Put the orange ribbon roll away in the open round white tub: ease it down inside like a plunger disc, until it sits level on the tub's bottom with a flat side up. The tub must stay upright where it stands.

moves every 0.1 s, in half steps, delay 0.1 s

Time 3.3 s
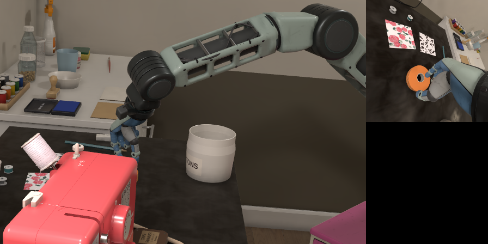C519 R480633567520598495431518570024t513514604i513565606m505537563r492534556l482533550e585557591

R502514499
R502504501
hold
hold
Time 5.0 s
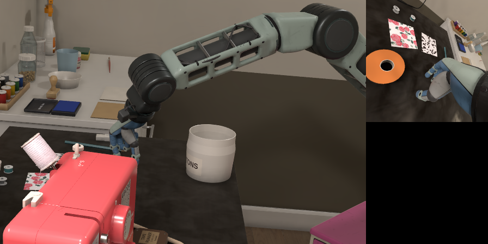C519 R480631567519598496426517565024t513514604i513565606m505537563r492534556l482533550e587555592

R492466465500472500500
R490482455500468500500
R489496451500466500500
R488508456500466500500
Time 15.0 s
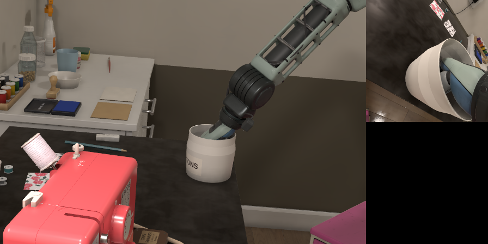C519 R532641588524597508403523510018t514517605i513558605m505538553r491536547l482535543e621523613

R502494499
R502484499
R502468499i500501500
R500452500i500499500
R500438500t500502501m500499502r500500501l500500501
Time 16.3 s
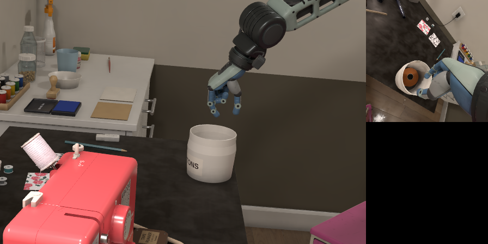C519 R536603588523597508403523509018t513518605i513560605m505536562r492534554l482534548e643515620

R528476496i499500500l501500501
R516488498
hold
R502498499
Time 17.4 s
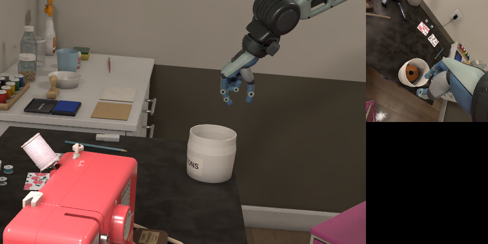C519 R541598587524597508403523509018t513518605i512561605m506536562r492534555l482533550e647514620

hold
hold
hold
hold
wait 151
done
